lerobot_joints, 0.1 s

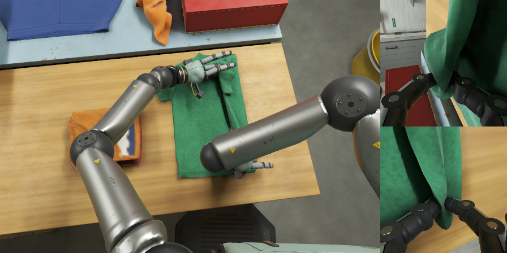R joints 101 -23 -122 97 -78 15 -73, 346 21 38, 6 -43 -90, 13 -89 44, 0, tips 0 -11 146, 23 83 143, 0 7 148, -23 78 145. L joints 59 40 -85 66 -14 35 49, 686 105 44, 34 -88 -34, -5 35 -94, 0, tips 0 10 145, 23 -77 145, 0 -7 148, -23 -78 145. Torso joints 705. Base. Camera 196 211 913, 30 0 -95, 3 -100 1
{"right_j1.pos": 101.1, "right_j2.pos": -23.4, "right_j3.pos": -121.7, "right_j4.pos": 97.3, "right_j5.pos": -77.7, "right_j6.pos": 14.7, "right_j7.pos": -73.0, "right_grip.pos": 0, "right_thumb_x.pos": 0.0, "right_thumb_y.pos": -11.0, "right_thumb_z.pos": 145.5, "right_index_x.pos": 23.0, "right_index_y.pos": 83.4, "right_index_z.pos": 143.5, "right_middle_x.pos": 0.0, "right_middle_y.pos": 6.7, "right_middle_z.pos": 147.7, "right_ring_x.pos": -23.0, "right_ring_y.pos": 78.3, "right_ring_z.pos": 144.6, "left_j1.pos": 58.6, "left_j2.pos": 40.3, "left_j3.pos": -85.3, "left_j4.pos": 66.5, "left_j5.pos": -13.9, "left_j6.pos": 35.1, "left_j7.pos": 49.0, "left_grip.pos": 0, "left_thumb_x.pos": 0.0, "left_thumb_y.pos": 10.3, "left_thumb_z.pos": 145.3, "left_index_x.pos": 23.0, "left_index_y.pos": -77.2, "left_index_z.pos": 145.2, "left_middle_x.pos": 0.0, "left_middle_y.pos": -7.5, "left_middle_z.pos": 147.9, "left_ring_x.pos": -23.0, "left_ring_y.pos": -78.3, "left_ring_z.pos": 144.8, "t1.pos": 705.2, "forward.pos": 0.0, "left.pos": 0.0, "turn_left.pos": 0.0}

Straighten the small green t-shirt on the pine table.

{"right_j1.pos": 101.1, "right_j2.pos": -23.4, "right_j3.pos": -121.7, "right_j4.pos": 97.3, "right_j5.pos": -77.7, "right_j6.pos": 14.7, "right_j7.pos": -73.0, "right_grip.pos": 0, "right_thumb_x.pos": 0.0, "right_thumb_y.pos": -1.5, "right_thumb_z.pos": 140.0, "right_index_x.pos": 23.0, "right_index_y.pos": 90.4, "right_index_z.pos": 139.0, "right_middle_x.pos": 0.0, "right_middle_y.pos": -7.8, "right_middle_z.pos": 138.7, "right_ring_x.pos": -23.0, "right_ring_y.pos": 84.3, "right_ring_z.pos": 141.6, "left_j1.pos": 58.7, "left_j2.pos": 40.5, "left_j3.pos": -85.2, "left_j4.pos": 66.7, "left_j5.pos": -14.0, "left_j6.pos": 35.1, "left_j7.pos": 49.0, "left_grip.pos": 0, "left_thumb_x.pos": 0.0, "left_thumb_y.pos": 1.8, "left_thumb_z.pos": 140.3, "left_index_x.pos": 23.0, "left_index_y.pos": -84.7, "left_index_z.pos": 141.7, "left_middle_x.pos": 0.0, "left_middle_y.pos": 8.0, "left_middle_z.pos": 138.4, "left_ring_x.pos": -23.0, "left_ring_y.pos": -84.8, "left_ring_z.pos": 141.4, "t1.pos": 705.2, "forward.pos": 0.0, "left.pos": 0.0, "turn_left.pos": 0.0}
